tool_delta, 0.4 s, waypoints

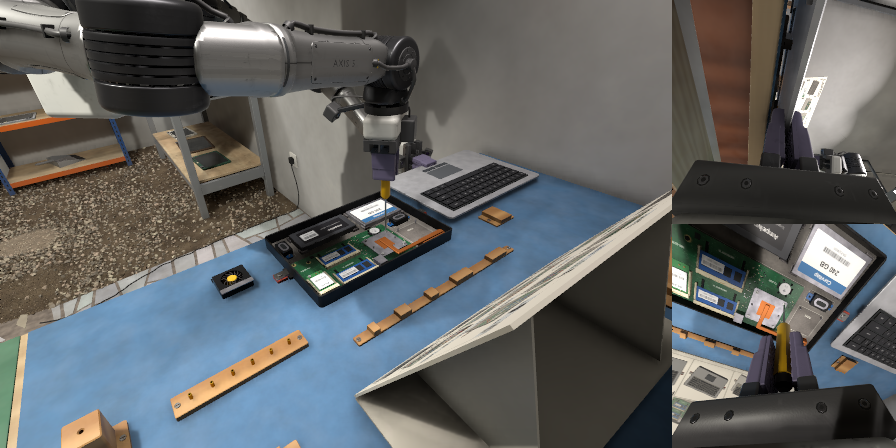R 70 262 574, 0 100 0, 33 0 95, 16. L 219 394 877, 55 0 -83, 0 -100 0, 5. Base. Camera 406, -4 54 84, 100 7 0

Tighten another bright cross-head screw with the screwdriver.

R499499507500500464484 L500500500500500500495 B500500500
